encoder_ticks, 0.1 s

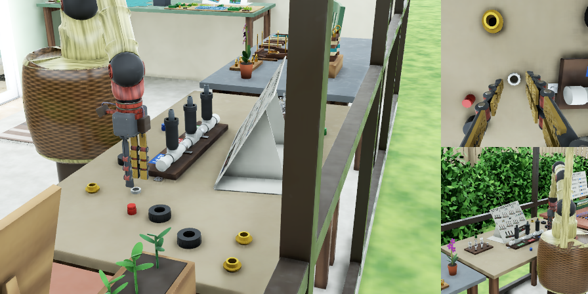R joints 63 39 30 71 0 39 -47, 330 -589 47, 0 0 -100, 27 96 0, 42. Torso joints 274. Base. Camera 651 -1793 633, -8 92 -38, 100 8 -1
2765,2494,2394,2858,2046,2494,1511,42,274,0,0,2048

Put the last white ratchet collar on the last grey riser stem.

2765,2506,2395,2850,2046,2488,1510,42,274,0,0,2048
